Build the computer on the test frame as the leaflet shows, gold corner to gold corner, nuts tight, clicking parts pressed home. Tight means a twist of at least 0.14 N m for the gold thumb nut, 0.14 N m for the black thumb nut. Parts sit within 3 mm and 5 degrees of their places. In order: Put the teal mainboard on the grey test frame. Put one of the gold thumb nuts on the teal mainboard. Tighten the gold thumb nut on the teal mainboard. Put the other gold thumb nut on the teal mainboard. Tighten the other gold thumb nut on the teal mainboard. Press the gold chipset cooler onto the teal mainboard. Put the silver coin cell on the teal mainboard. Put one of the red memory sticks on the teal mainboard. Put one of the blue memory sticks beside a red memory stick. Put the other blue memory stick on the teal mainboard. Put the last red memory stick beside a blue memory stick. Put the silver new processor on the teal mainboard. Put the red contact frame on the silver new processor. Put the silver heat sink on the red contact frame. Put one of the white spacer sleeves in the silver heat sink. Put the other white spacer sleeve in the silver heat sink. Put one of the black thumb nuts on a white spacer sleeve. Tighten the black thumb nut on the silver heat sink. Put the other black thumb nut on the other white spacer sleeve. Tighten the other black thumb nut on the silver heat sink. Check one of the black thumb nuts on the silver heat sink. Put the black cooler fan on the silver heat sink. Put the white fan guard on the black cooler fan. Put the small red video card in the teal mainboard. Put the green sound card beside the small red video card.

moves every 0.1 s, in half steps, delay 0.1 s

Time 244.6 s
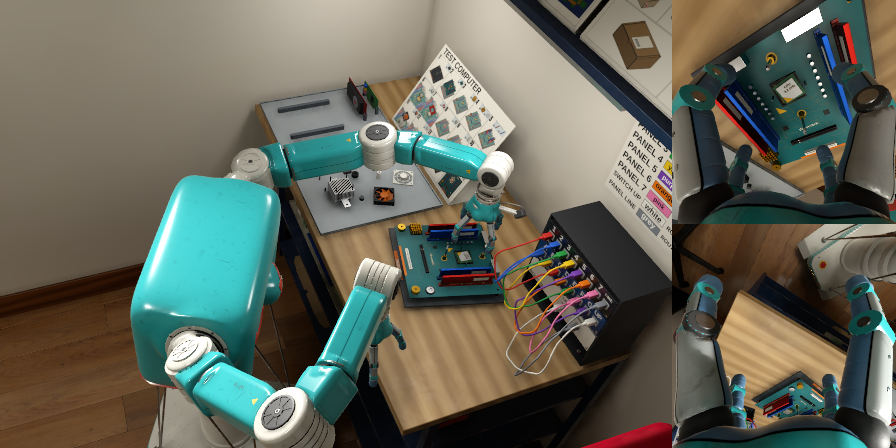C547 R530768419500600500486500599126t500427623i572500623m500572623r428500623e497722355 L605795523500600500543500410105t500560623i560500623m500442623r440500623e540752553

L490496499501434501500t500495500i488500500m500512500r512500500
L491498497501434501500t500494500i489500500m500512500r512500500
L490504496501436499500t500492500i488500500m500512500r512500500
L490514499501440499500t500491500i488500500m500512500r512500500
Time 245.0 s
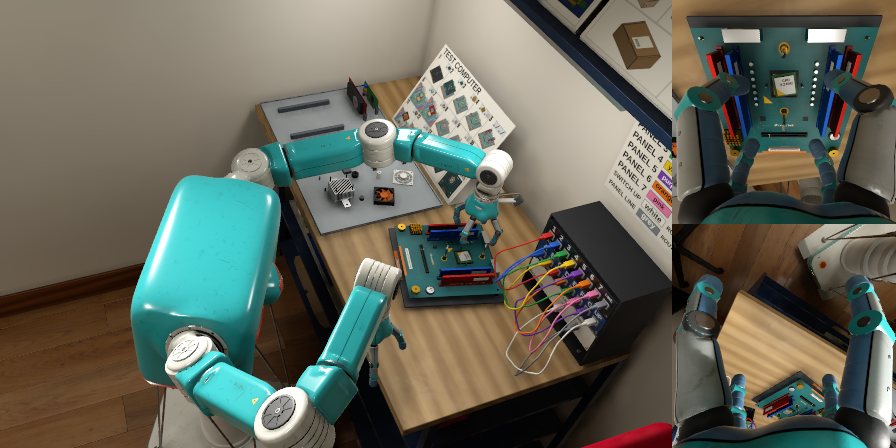C547 R530768419500600500486500599126t500427623i572500623m500572623r428500623e497722355 L604794523500600501581501441084t500553623i546500623m500455623r454500623e540751554

L494534500500460500500t500491500i488500500m500512500r512500500
L496550499500480500500t500491500i488500500m500512500r512500500
L497550500500492500500t500488500i493500500m500506500r505500500
L499540501t500488500i494500500m500505500r505500500
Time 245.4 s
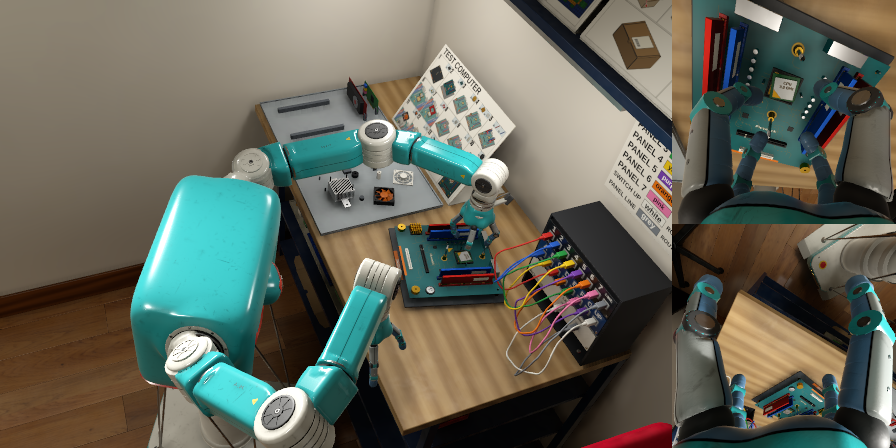C547 R530768419500600500486500599126t500427623i572500623m500572623r428500623e497722355 L603801522500600502595501469059t500542623i532500623m500469623r468500623e540754556

L499522501t500487500i496500500m500503500r504500500
Lt500497499i493500498m500507498r507500498
Lt500497500i498500500m500501500r502500500
Lt500497499i497500499m500504499r503500499
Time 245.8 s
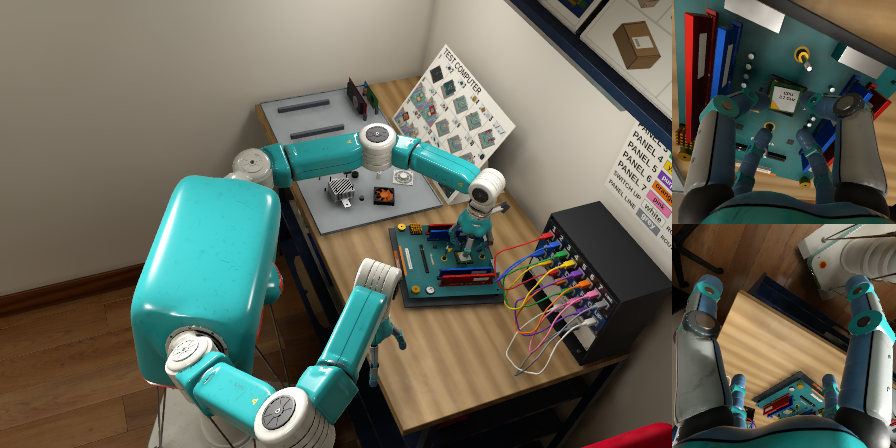C547 R530768419500600500486500599126t500427623i572500623m500572623r428500623e497722355 L603807522500600502595501470040t500528623i526500623m500475623r474500623e540757557

L497500500t500497500i501500501m500498501r499500501
L497512500t500498499i497500499m500503499r503500499
L499526501t500499500i502500500m500498500r499500500
L499534501
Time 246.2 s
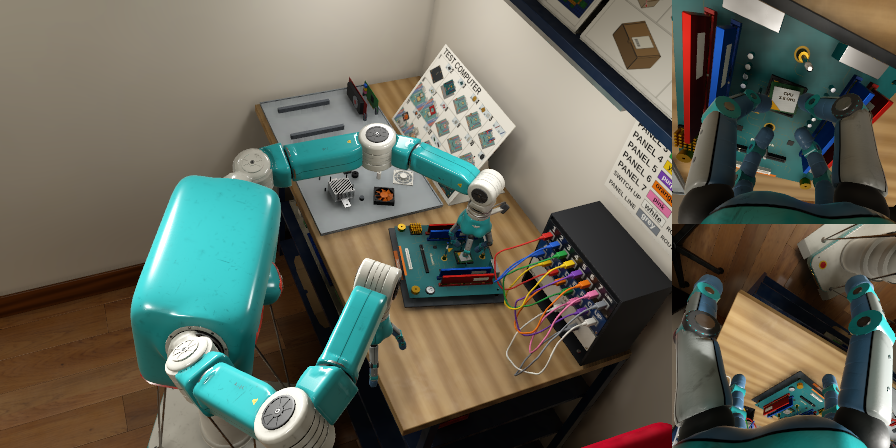C547 R530768419500600500486500599126t500427623i572500623m500572623r428500623e497722355 L602809522500600502595501470036t500526623i524500623m500476623r476500623e540758558

L497532500i502500501r498500501
L497526500
L499516501
L499506501t500497499i495500498m500505498r505500498
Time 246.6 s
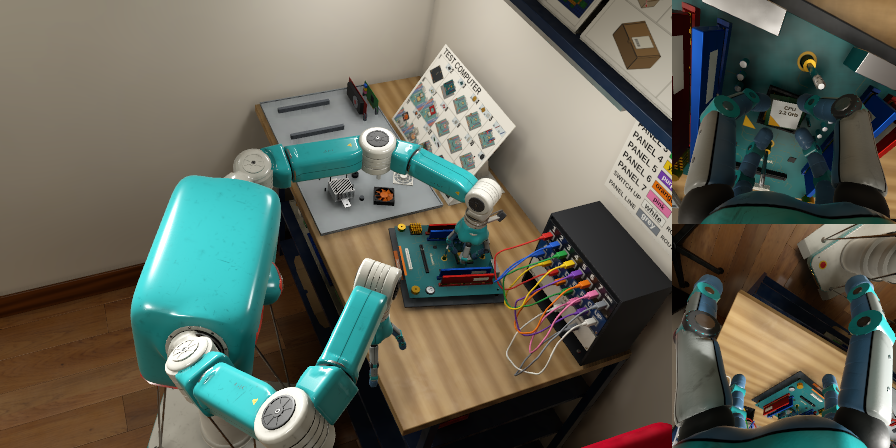C547 R530768419500600500486500599126t500427623i572500623m500572623r428500623e497722355 L602816523500600502595501470037t500525623i525500623m500475623r475500623e540762558

Lt500493498i489500496m500510497r510500497
L499506504t500491497i486500495m500513496r512500496
Li488500495
Lt500496498i492500497m500504498r506500498
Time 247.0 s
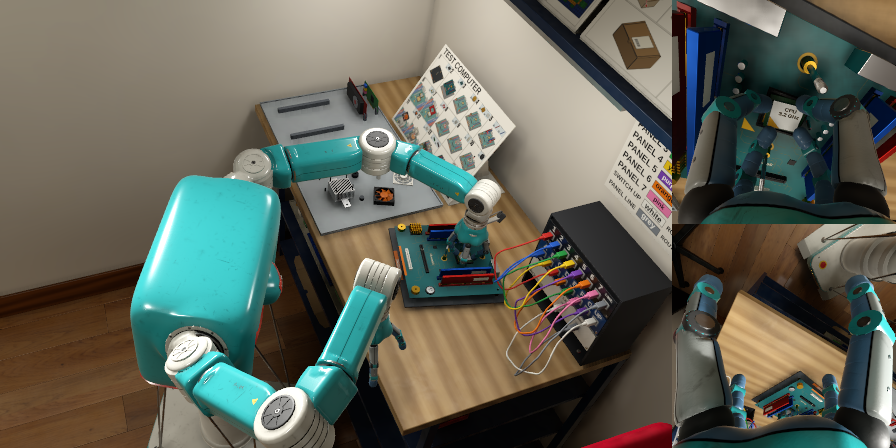C547 R530768419500600500486500599126t500427623i572500623m500572623r428500623e497722355 L602817523500600501595501470026t500521622i521500622m500482620r480500621e540762559

Lt500496498m500504498
Lt500497499i493500498m500503499r505500499
Li494500498m500502500r504500499
L497502503t500498499i495500498
L497502503500498500500t500498500m500501500r503500500
L497502503500496500500t500499500i496500499r502500500
L497502503500496500500i497500499m500499500
Lt500501500i499500499m500498501r500500501
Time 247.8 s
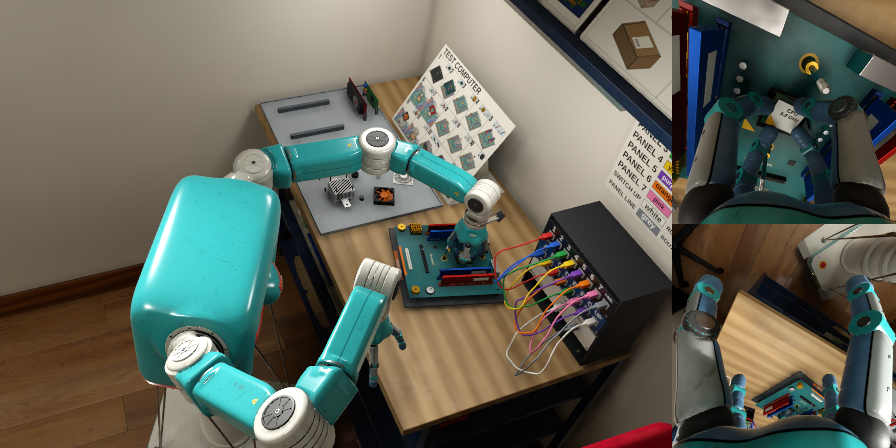C547 R530768419500600500486500599126t500427623i572500623m500572623r428500623e497722355 L602817523500600501596500471025t500521622i521500622m500483621r480500621e540762559

Lm500497502r499500501
Li501500500m500497501r498500501
L497498503
L497478503m500500499r499500500
L499454501501502501500
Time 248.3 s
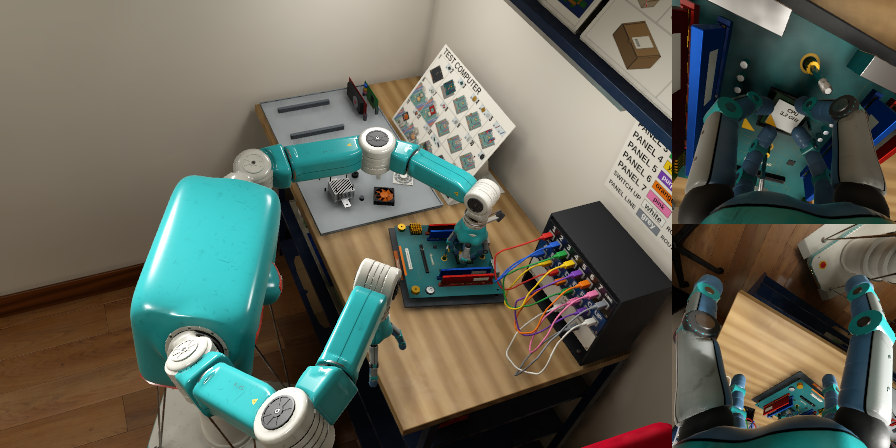C547 R530768419500600500486500599126t500427623i572500623m500572623r428500623e497722355 L602817523500600501596500472029t500522622i521500622m500480622r480500621e540762559

L499438499500516500500t500501500i502500500m500498500r499500500
L497442497500532500500t500502501i503500501m500496502r497500501
L500470500500550500500m500495502r496500501
L501500499500564500500t500502501i502500501
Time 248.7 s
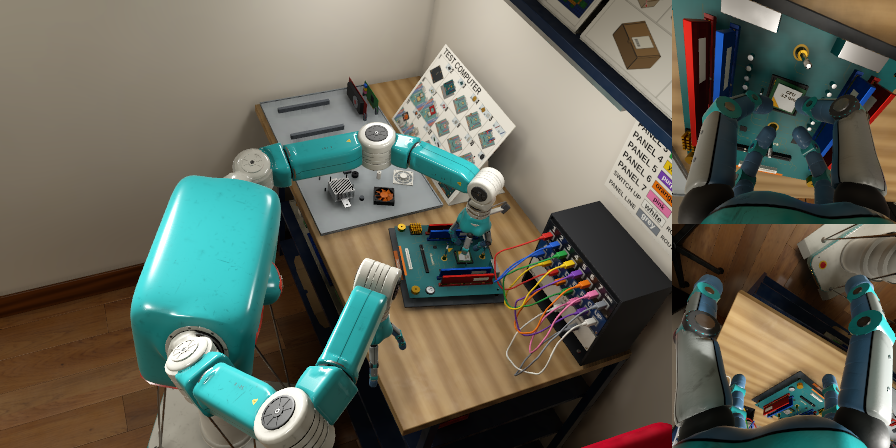C547 R530768419500600500486500599126t500427623i572500623m500572623r428500623e497722355 L602806523500600501592501461031t500523622i523500622m500479621r478500622e540757558

L500514500501568499500r498500501
L499516499500562500500
L499520499500546500500i501500500m500499500
L500524500500530500500
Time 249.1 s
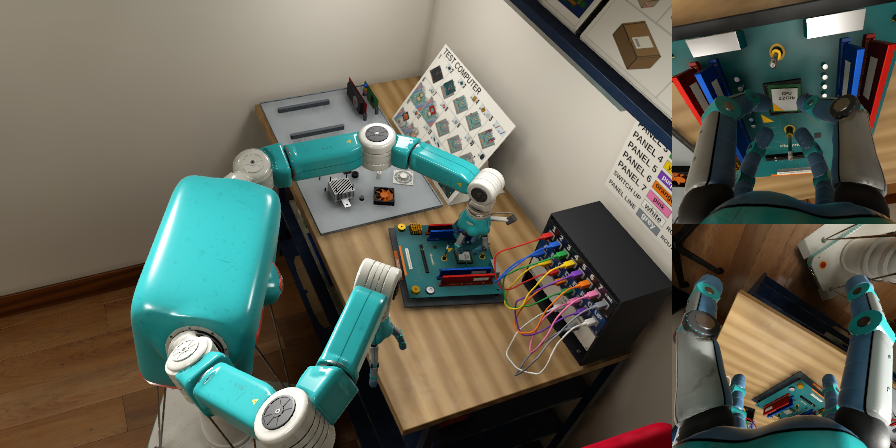C547 R530768419500600500486500599126t500427623i572500623m500572623r428500623e497722355 L603808523500600501563501422036t500525623i525500623m500476623r475500623e540758558

L499516501500514500500
hold
hold
hold
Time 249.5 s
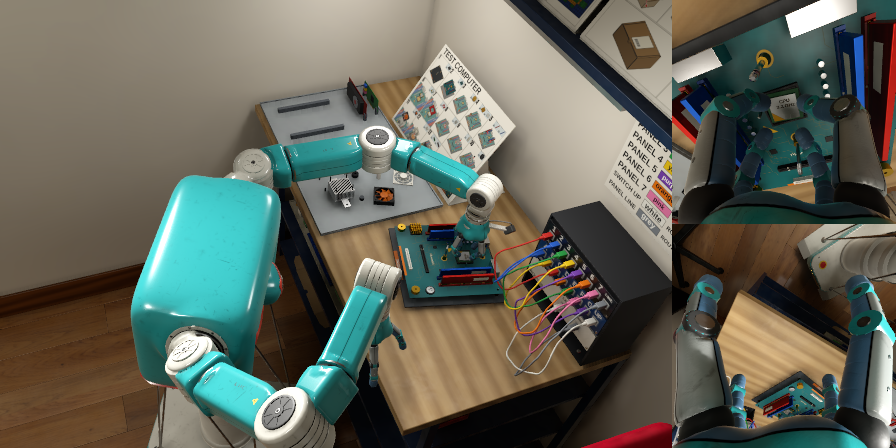C547 R530768419500600500486500599126t500427623i572500623m500572623r428500623e497722355 L603812522500600501552501414037t500525623i525500623m500475623r475500623e540760558

L499510501
L497524500500498500500
L497524500
L497516500
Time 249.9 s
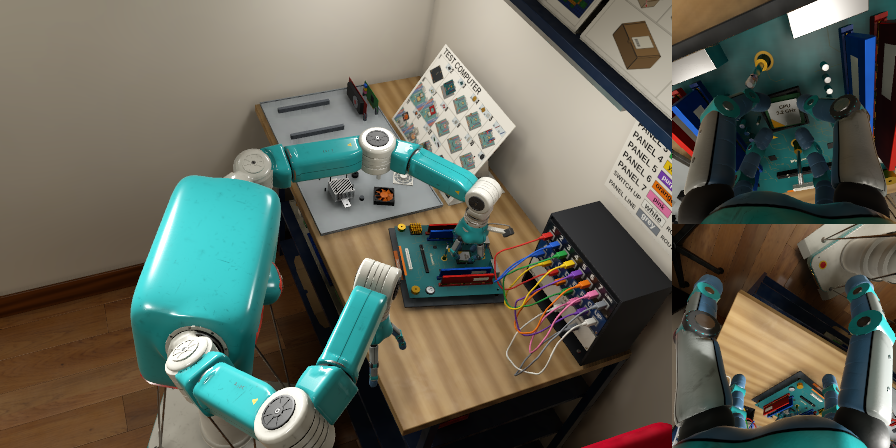C547 R530768419500600500486500599126t500427623i572500623m500572623r428500623e497722355 L603816523500600501552501415037t500525623i525500623m500475623r475500623e540761559

L497508500
hold
Lr499500501
Lt500498499i497500499m500502499r502500499
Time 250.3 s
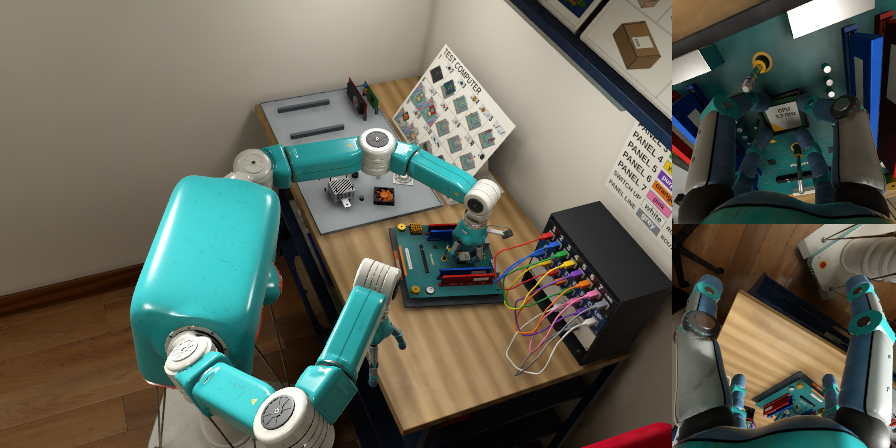C547 R530768419500600500486500599126t500427623i572500623m500572623r428500623e497722355 L602817523500600501552501415037t500525623i526500623m500475623r476500623e540762559

Lt500494498i492500498m500507498r507500498
Lt500491497i487500496m500512496r512500496
Lt500491497i489500496m500511496r511500496
Lt500501501i504500502m500498502r496500502
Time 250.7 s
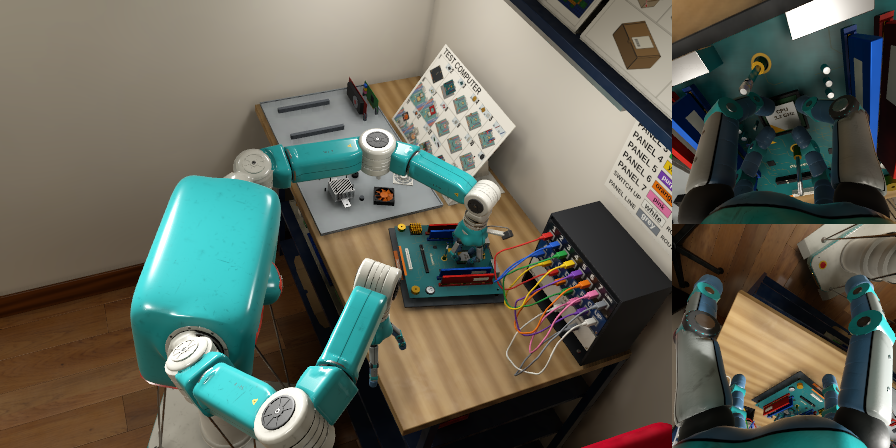C547 R530768419500600500486500599126t500427623i572500623m500572623r428500623e497722355 L603817522500600501552501415031t500523623i520500622m500479622r480500621e540763559

Lm500497502
L499502504i505500502r495500502
Li505500502m500496502r495500502
Lr495500502
Li505500502r495500502
Li505500502m500495501r494500502
L497504503500498500500i505500502
L497504503500494500500i506500502
L497504503500492500500r494500503
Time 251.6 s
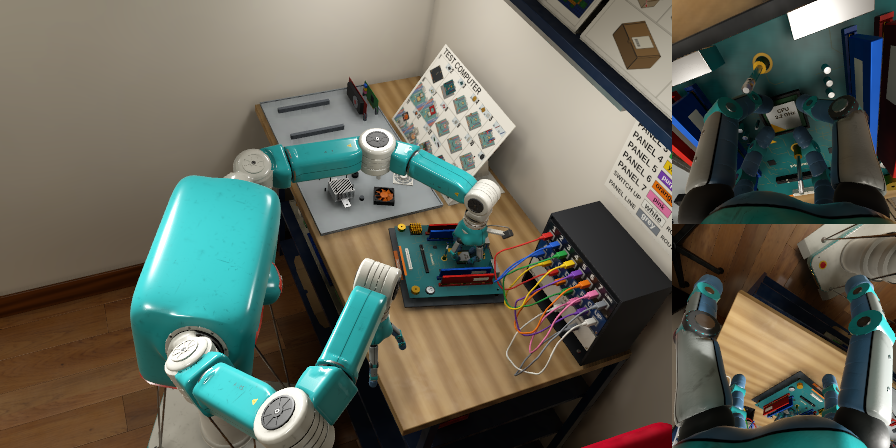C547 R530768419500600500486500599126t500427623i572500623m500572623r428500623e497722355 L603817523501600501553501415034t500524624i523500623m500477623r478500623e540762559

L496504501500490500500t500499499r494500502
L497504503500490500500m500497501r494500502
L499504501501492501500m500498501
L497504500500494503500i502500501m500499501
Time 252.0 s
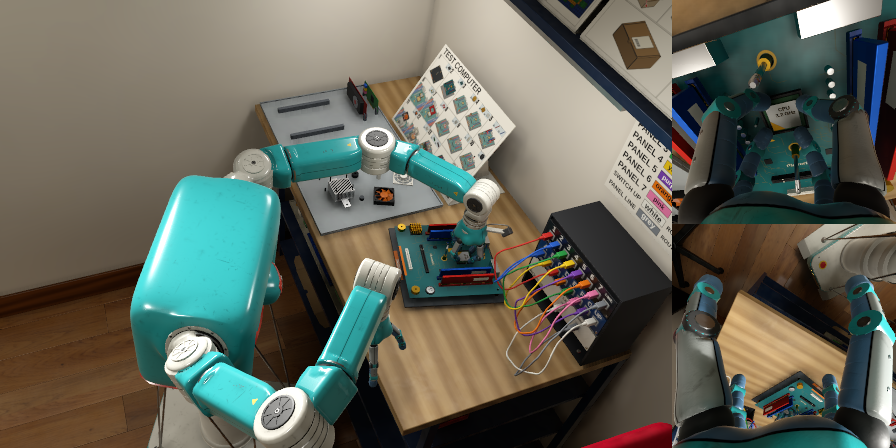C547 R530768419500600500486500599126t500427623i572500623m500572623r428500623e497722355 L602816523501600501558500419036t500524623i525500624m500474623r477500623e540762559

L497504500499496501500
Li501500500
Lm500501500
Li500500499
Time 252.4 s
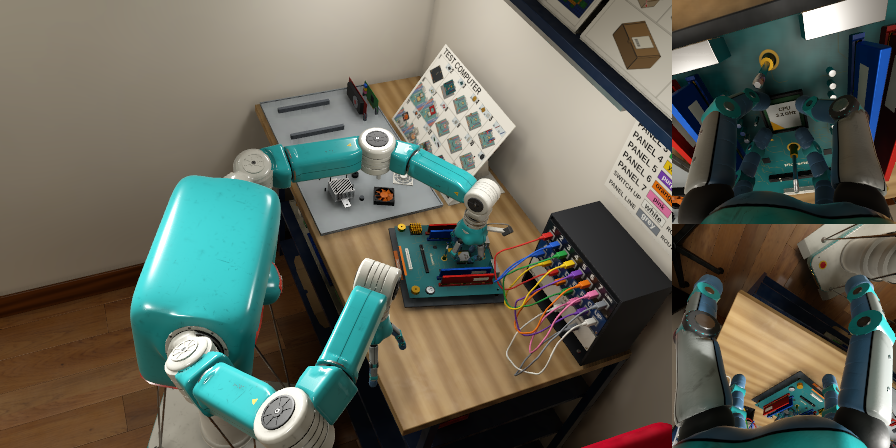C547 R530768419500600500486500599126t500427623i572500623m500572623r428500623e497722355 L602816523500600501560501420036t500523623i526500624m500474624r475500624e540762559

L497492500t500509501i508500500m500492500r487500501
L497468500t500518500i515500499m500481499r476500499
L497442503t500524500i522500500m500476499r472500498
L494428506t500519499i518500499r483500498
L480438523500496500500t500511500r493500499
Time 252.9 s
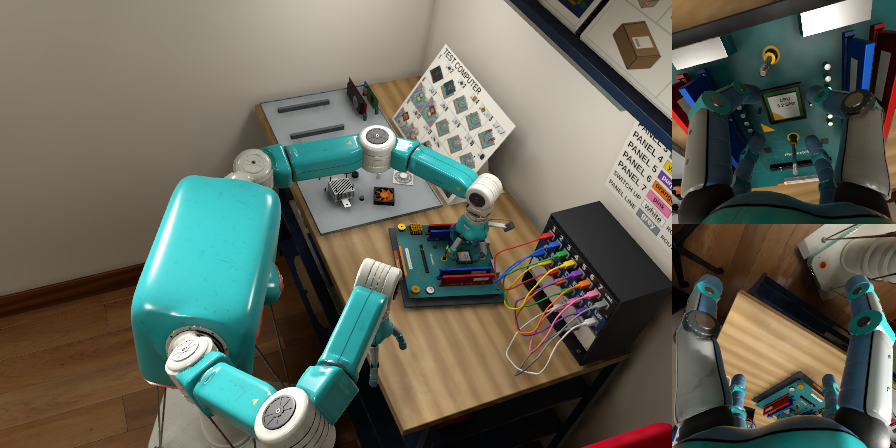C547 R531768419500600500486500599126t500427623i572500623m500572623r428500623e497722355 L602810523500600501561501420068t500540623i539500624m500459624r455500624e540759559

L456460553500492500500r499500500
L438482580500490500500r501500500
L428500592500488500500i501500500
L426508592500488500500
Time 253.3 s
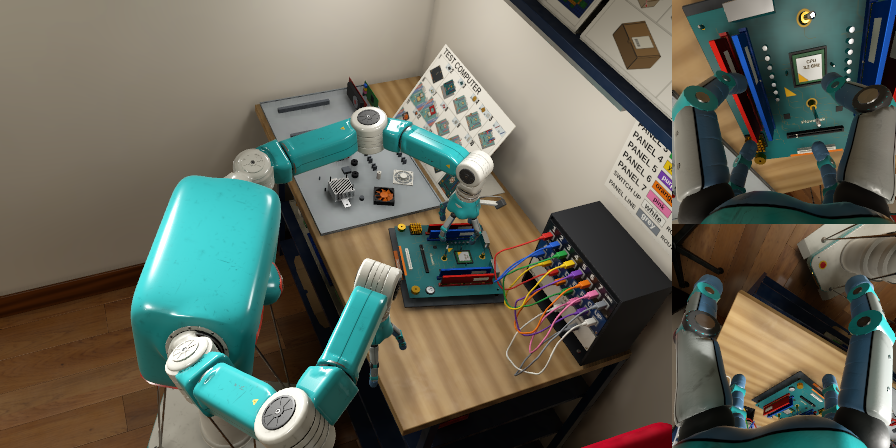C547 R530768419500600500486500599126t500427623i572500623m500572623r428500623e497722355 L594802534500600501565501424088t500551623i550500623m500449623r448500623e534754573

L426512592499488501500e426490595
L426512595499488501500
L426510595500488500500
L426510595500488500500
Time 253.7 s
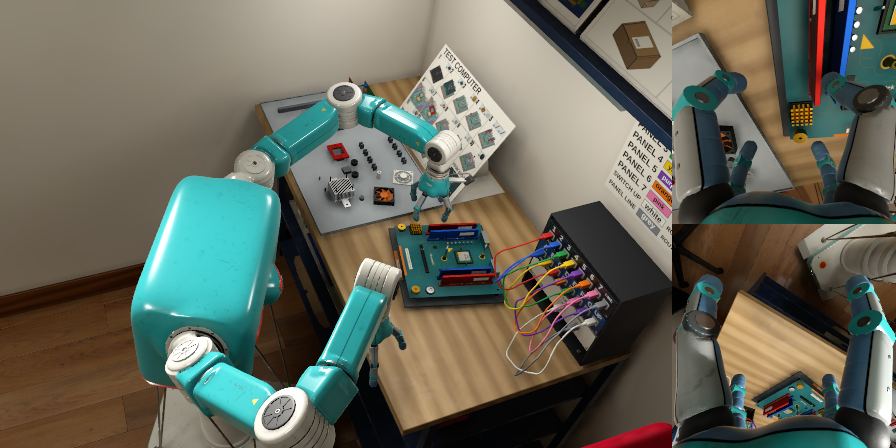C547 R530768419500600500486500599126t500427623i572500623m500572623r428500623e497722355 L577805554500600501572500430089t500551623i551500623m500449623r448500623e517752595

L426512595500488503500
L426512595500488503500
L427510594500488500500
L427510594500488500500
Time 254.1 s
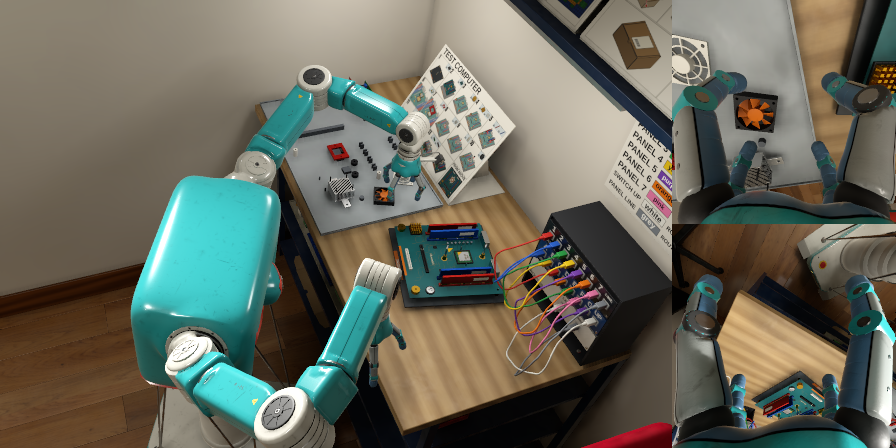C547 R530768419500600500486500599126t500427623i572500623m500572623r428500623e497722355 L561808575500600501578501437089t500551623i551500623m500449623r448500623e497750608

L426510595500488500500
L426512595500486500500
L424512597501486501500
L426510595501488501500
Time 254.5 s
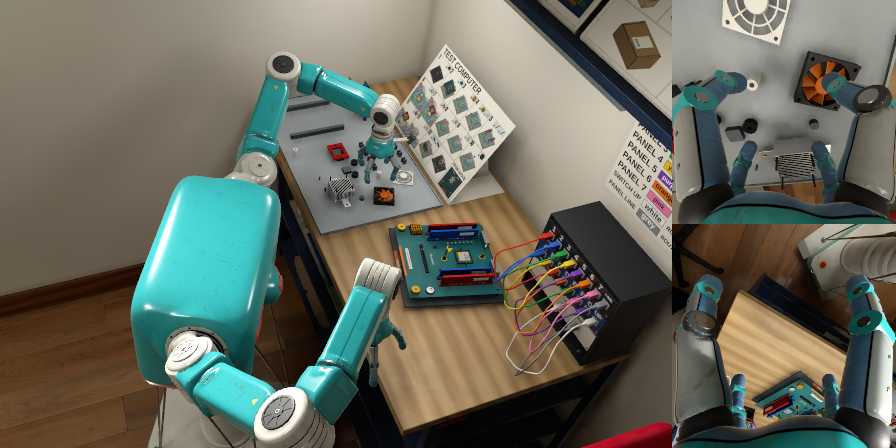C547 R530768419500600500486500599126t500427623i572500623m500572623r428500623e497722355 L544811596500600500584500445089t500551623i551500623m500449623r448500623e475744613

L426510595500488500500
L427512594500488500500e436484493
L431512590500488500500
L444514574500490500500
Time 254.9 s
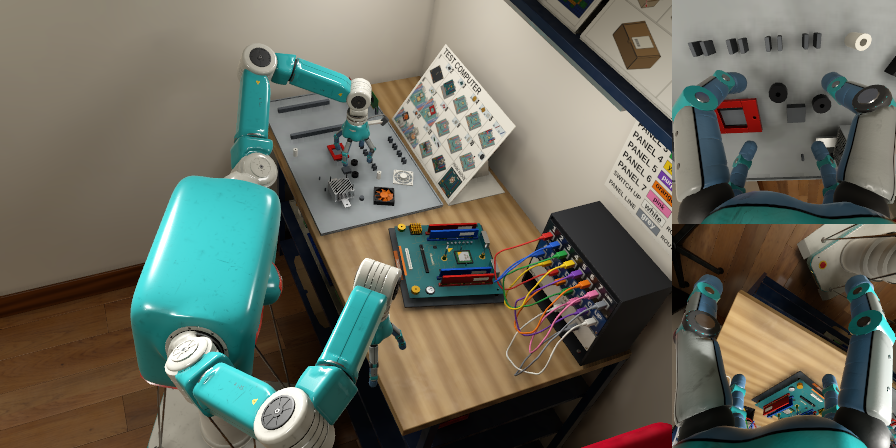C547 R530768419500600500486500599126t500427623i572500623m500572623r428500623e497722355 L528814617500600500589501454089t500551623i551500623m500449623r448500623e459739612

L459522550
L478520526501498501500
hold
L499500501
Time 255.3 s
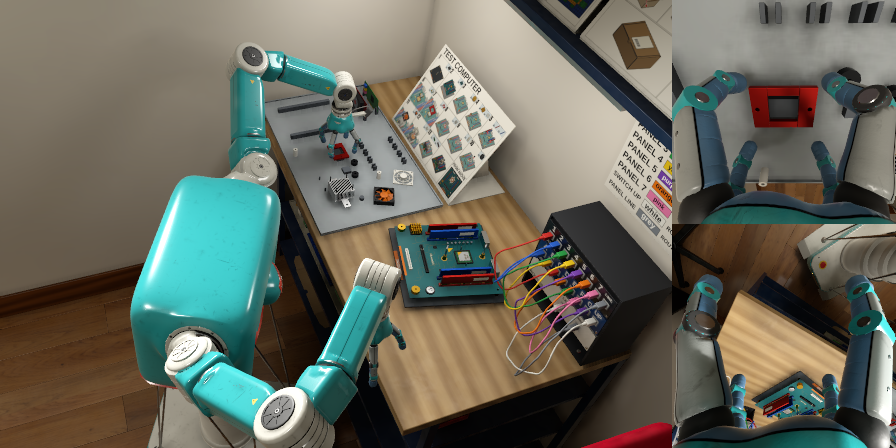C547 R530768419500600500486500599126t500427623i572500623m500572623r428500623e497722355 L519818628499600500591501458089t500551623i551500623m500449623r448500623e454738611

hold
hold
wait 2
L501498499
hold
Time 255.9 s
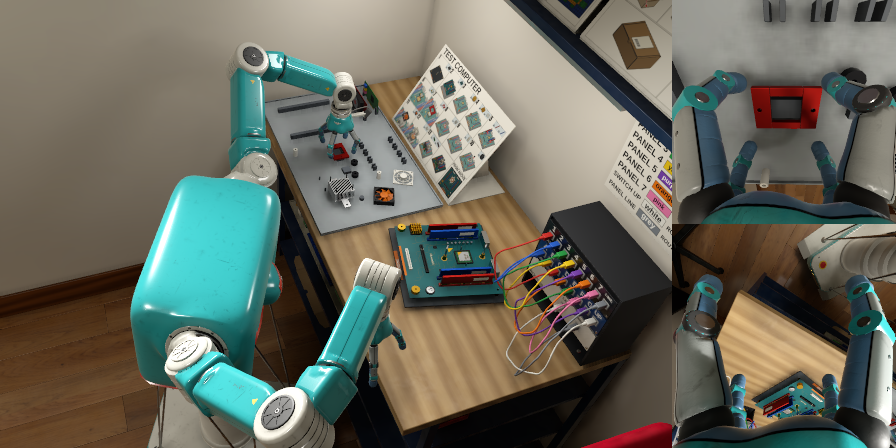C547 R530768419500600500486500599126t500427623i572500623m500572623r428500623e497722355 L519819629499600501591501458089t500551623i551500623m500449623r448500623e455738611

hold
hold
L499510499499500499500
L497524497
L497526500
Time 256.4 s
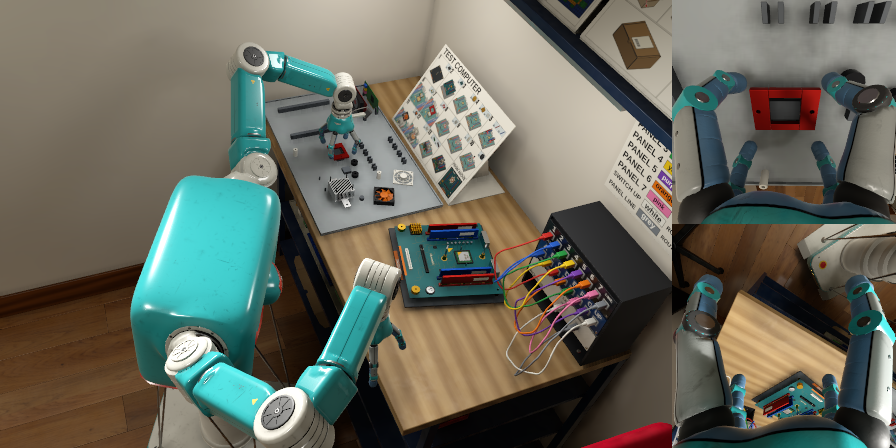C547 R530768419500600500486500599126t500427623i572500623m500572623r428500623e497722355 L519820628500600500591500458089t500551623i551500623m500449623r448500623e455738611

L497518500501500499500
L499508499
hold
hold
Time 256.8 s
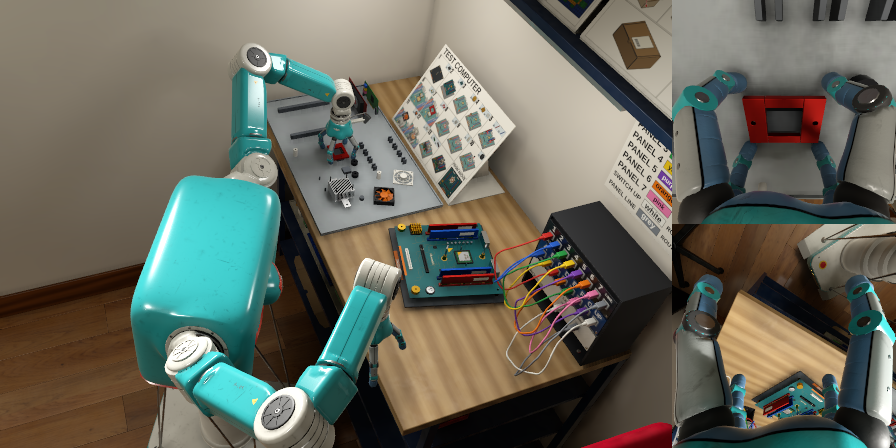C547 R530768419500600500486500599126t500427623i572500623m500572623r428500623e497722355 L519824628500600501591500458089t500551623i551500623m500449623r448500623e456738611

Lt500496500i495500500m500505500r505500500
Lt500488500i488500500m500512500r513500500
Li488500500m500512500
Lt500491500i490500500m500510500r511500500
Lt500499500i497500500m500503500r503500500
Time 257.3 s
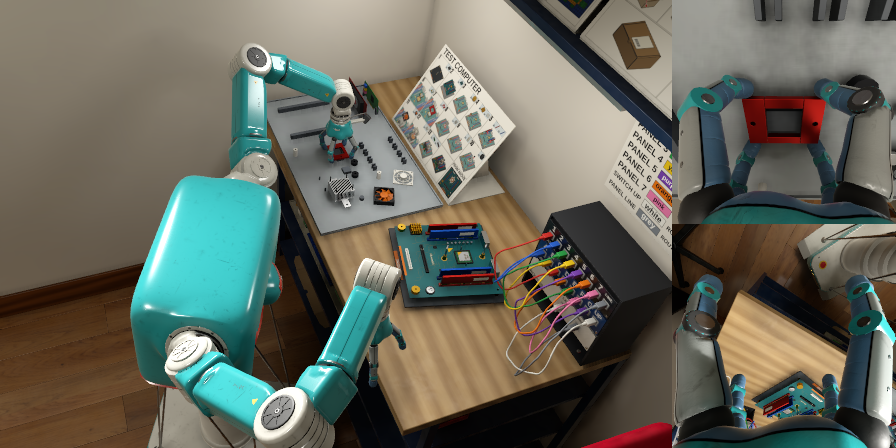C547 R530768419500600500486500599126t500427623i572500623m500572623r428500623e497722355 L519824628500600501591500458072t500543623i543500623m500457623r457500623e456738611

Lt500493498i489500498m500511498r511500498
Lt500487497i481500496m500519496r519500496
Lt500486497i478500495m500522495r521500495
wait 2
L500474500m500520496
L501450499
L510436487
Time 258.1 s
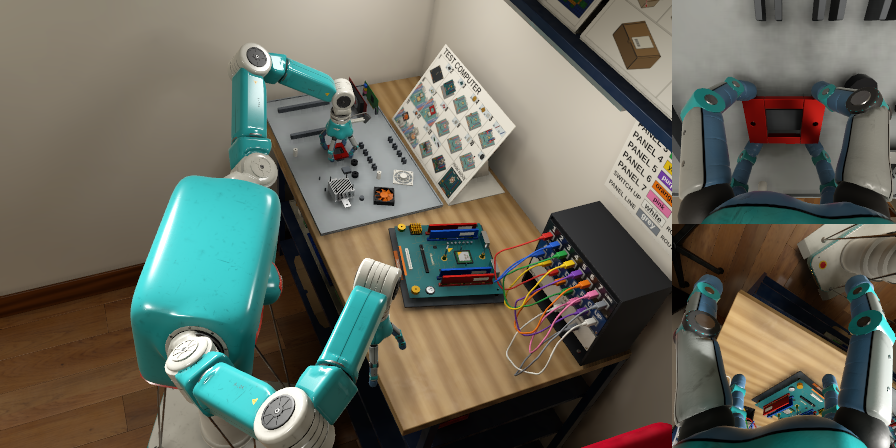C547 R530768419500600500486500599126t500427623i572500623m500572623r428500623e497722355 L519822628500600501591500458068t500541623i541500623m500459623r459500623e456738611

L521436470
L542454443500504500500
L562474420500506500500
L572486410499506501500
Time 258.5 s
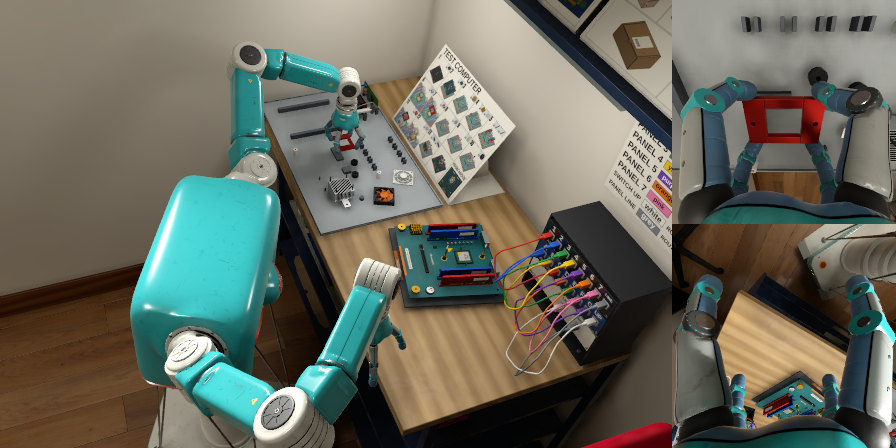C547 R530768419500600500486500599126t500427623i572500623m500572623r428500623e497722355 L524810621500600501590500457068t500541623i541500623m500459623r459500623e455737610

L572490408499506501500
L572490408499506499500
L570488409499506499500
L569488408500506500500
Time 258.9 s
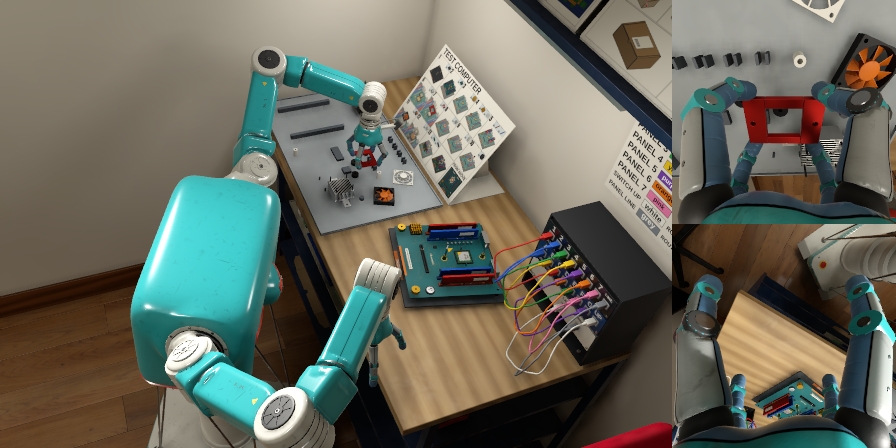C547 R530768419500600500486500599126t500427623i572500623m500572623r428500623e497722355 L540808601500600501588500453068t500541623i541500623m500459623r459500623e470742613

L570488406500506500500
L572488408499508499500e595524478
L570488409500508500500e596518468
L570488409501506499500
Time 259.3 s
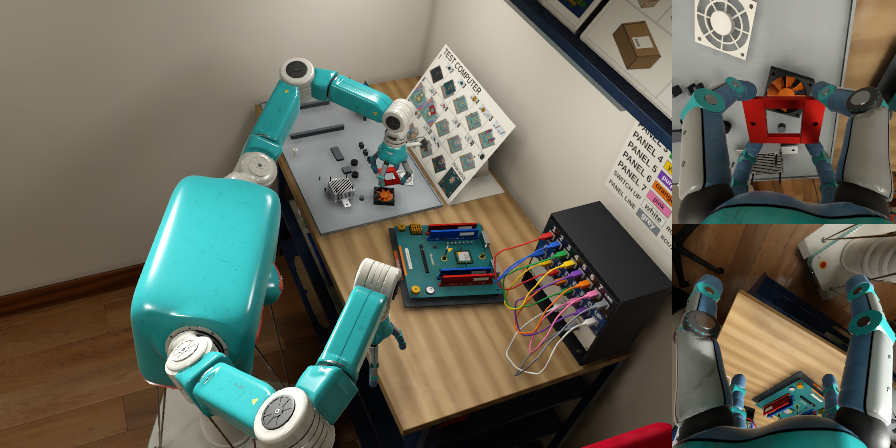C547 R530768419500600500486500599126t500427623i572500623m500572623r428500623e497722355 L556806581500600500585500448068t500541623i541500623m500459623r459500623e490748610

L569490408500506500500
L569488408500506500500
L569488408500506500500
L567488409499506499500
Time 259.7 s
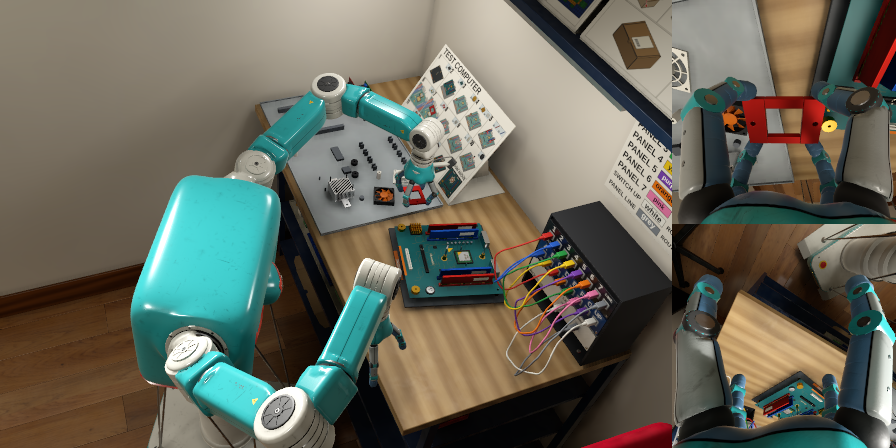C547 R530768419500600500486500599126t500427623i572500623m500572623r428500623e497722355 L572804561500600501583501444068t500541623i541500623m500459623r459500623e512753599

L569488410500506497500
L570488409501506499500
L569490408500508500500
L566496411500508500500
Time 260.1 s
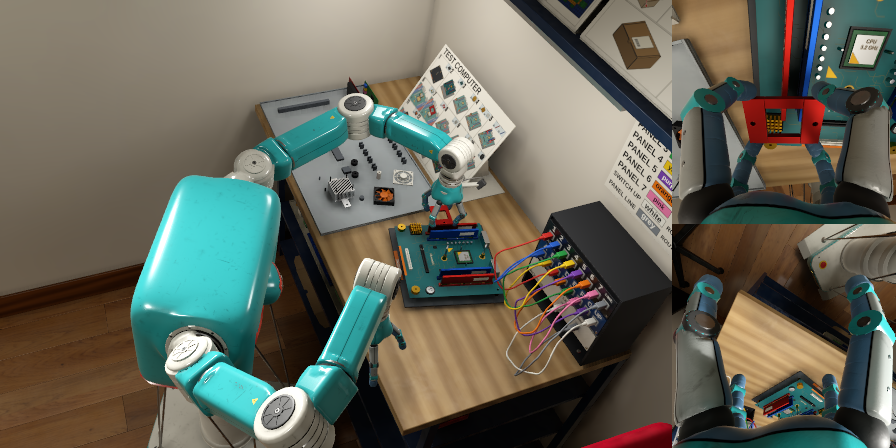C547 R530768419500600500486500599126t500427623i572500623m500572623r428500623e497722355 L589802541500600501580501440068t500541623i541500623m500459623r459500623e529755581

L559504420501506499500
L541526445
L521548473
L507552493
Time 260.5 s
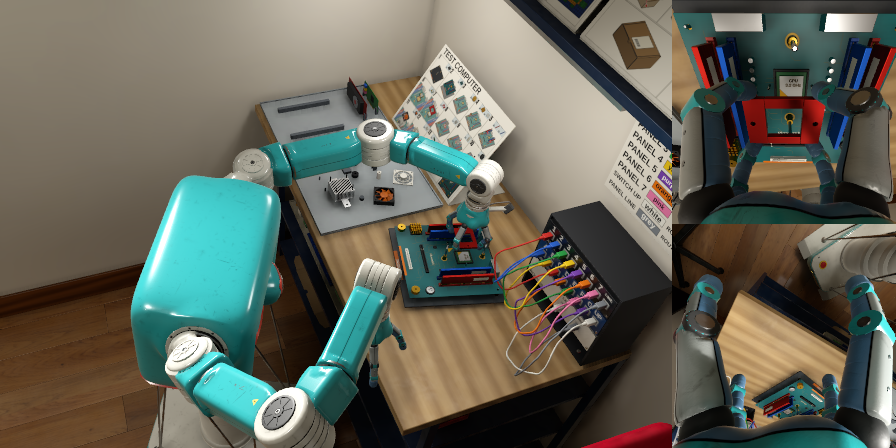C547 R530768419500600500486500599126t500427623i572500623m500572623r428500623e497722355 L601804524499600502577502437068t500541623i541500623m500459623r459500623e539757559

L501542499
L497524500
hold
L499496501
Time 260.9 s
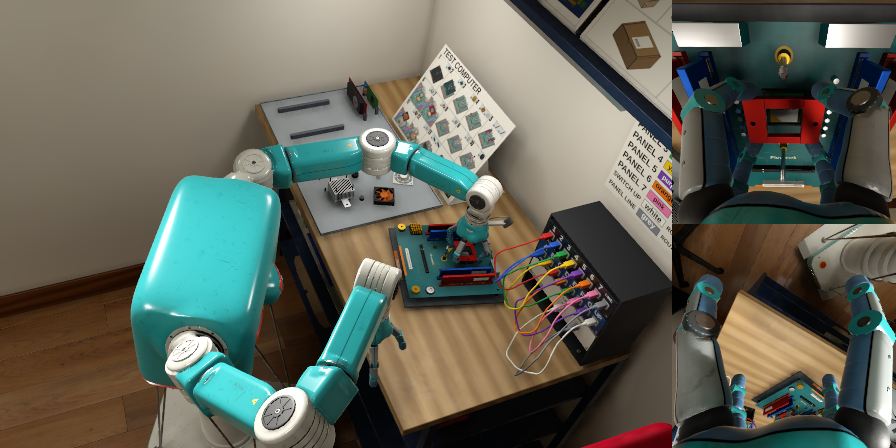C547 R530768419500600500486500599126t500427623i572500623m500572623r428500623e497722355 L603814522500600502577501437068t500541623i541500623m500459623r459500623e540762558

hold
L499498501
L499506501
L497514500
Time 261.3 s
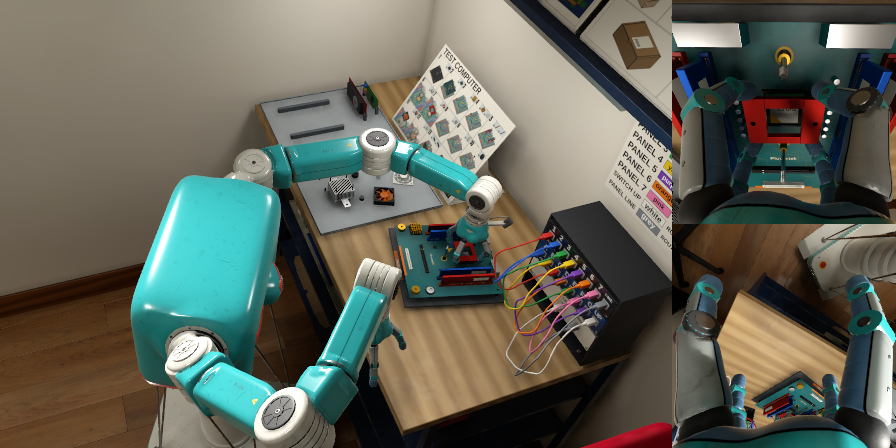C547 R530768419500600500486500599126t500427623i572500623m500572623r428500623e497722355 L603814523500600502577501437068t500541623i541500623m500459623r459500623e540762558

L497516500
L497514500
L499506499
hold
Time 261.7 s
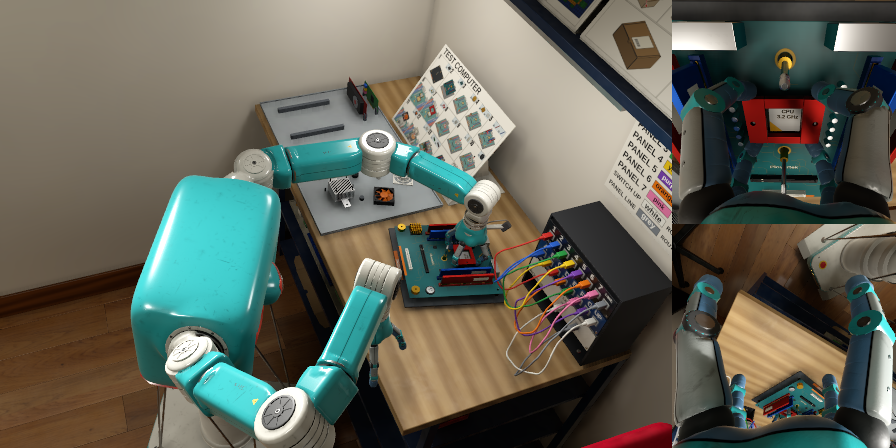C547 R530768419500600500486500599126t500427623i572500623m500572623r428500623e497722355 L602818523500600502577501437068t500541623i541500623m500459623r459500623e540764559

hold
L499506501
L497510500501502499500
Li480501495m501520495r519501496
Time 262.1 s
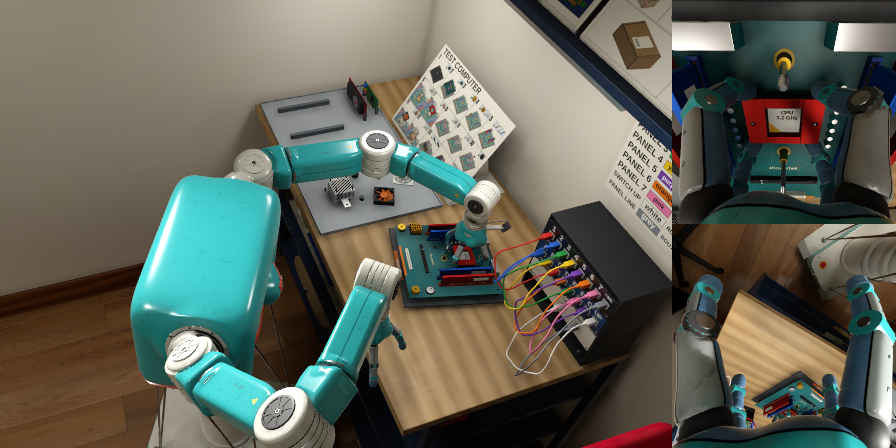C547 R530768419500600500486500599126t500427623i572500623m500572623r428500623e497722355 L602818523500600501577501437068t500541623i541500623m500459623r459500622e540764559

hold
L499510501
Li480501496m501520496r518501497
Lt500490498i484501497m501515497r514501498
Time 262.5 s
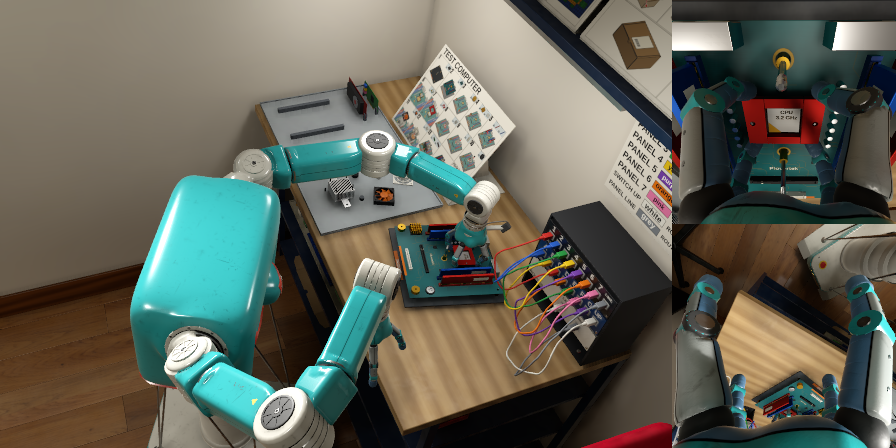C547 R530768419500600500486500599126t500427623i572500623m500572623r428500623e497722355 L602818523500600501577501436068t500541623i541500623m500459623r460500622e540764559

Lt500497500i495500500m500505500r505500500
Lt500501500i501500500m500499500r499500500
Lt500502500i502500500m500498500r498500500
Lt500503500i503500500m500497500r497500500
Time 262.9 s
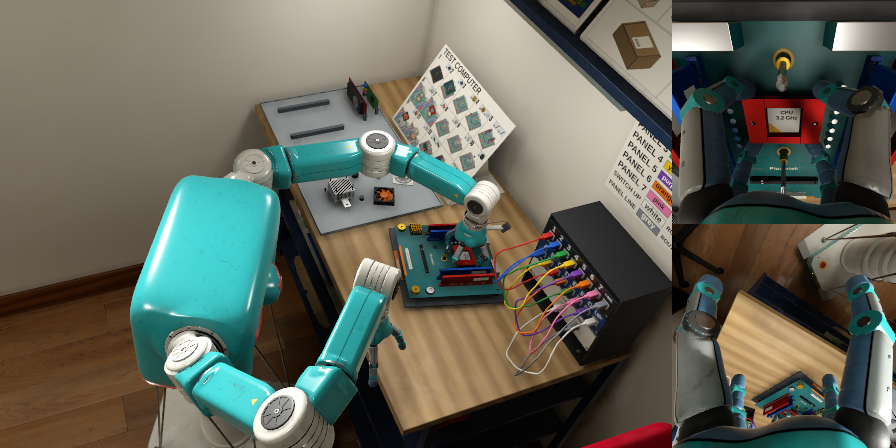C547 R530768419500600500486500599126t500427623i572500623m500572623r428500623e497722355 L602818523500600502577501436071t500543623i542500623m500458623r459500622e540764559

Lt500504500i504500500m500496500r496500500
L499510501t500505500i505500500m500494501r494500501
Lm500494501r493500502
Lt500503500i504500500m500493501r492500502
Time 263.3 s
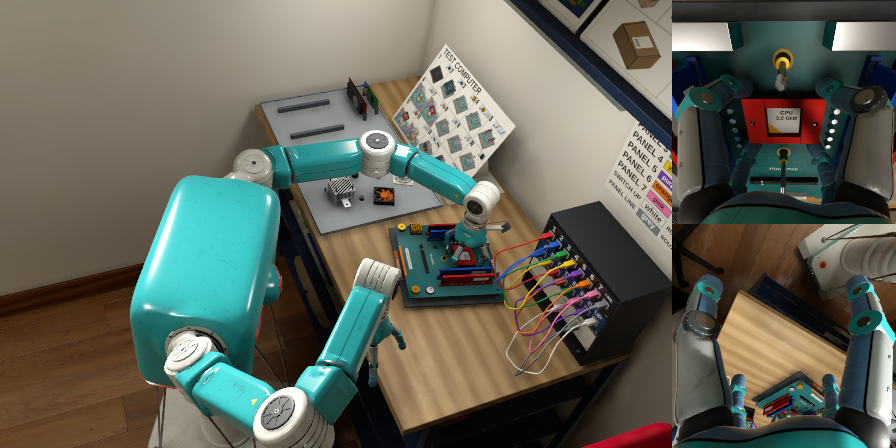C547 R530768419500600500486500599126t500427623i572500623m500572623r428500623e497722355 L602818523501600502577501436076t500546623i545500623m500456622r457500622e540764559

Lt500501500i502500500m500493501r492500502
Lt500499500i500500501r491500501
Li499500500r491500501
Lm500495500r490500501
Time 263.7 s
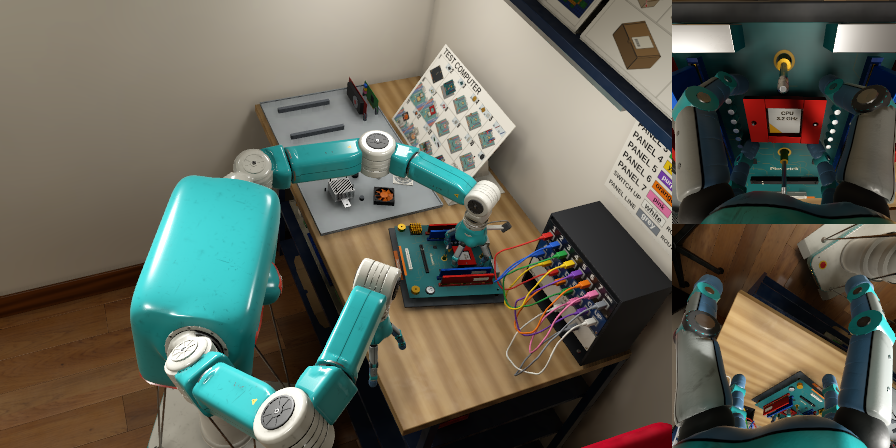C547 R530768419500600500486500599126t500427623i572500623m500572623r428500623e497722355 L603818523500600501577501436082t500549623i549500623m500453623r456500622e540764559

hold
Lr490500501
L497506500t500496500i496500500m500503500r497500501
L496488499m500505500r500500501
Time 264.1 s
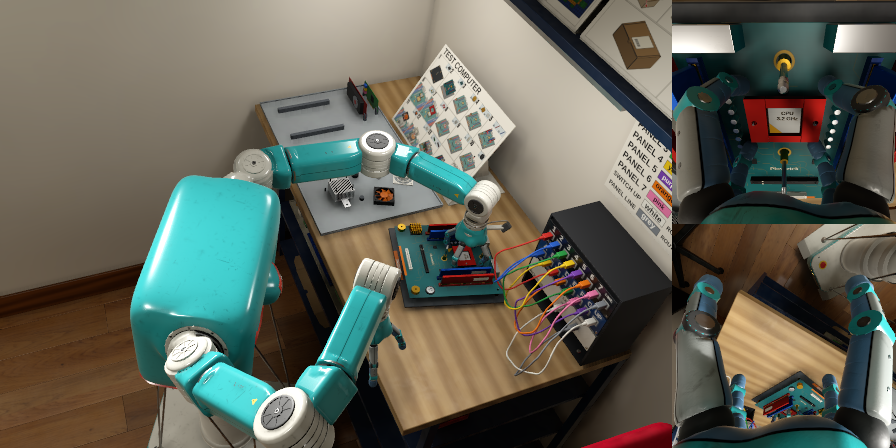C547 R530768419500600500486500599126t500427623i572500623m500572623r428500623e497722355 L603818523500600501577501436084t500548623i548500623m500450623r455500622e540764559

L496462499r501500500
L496436501i498500500m500502500r503500500
L489430506t500493499i490500499m500509499r512500499
L465444527500502500500t500499500i499500500m500502500r501500500
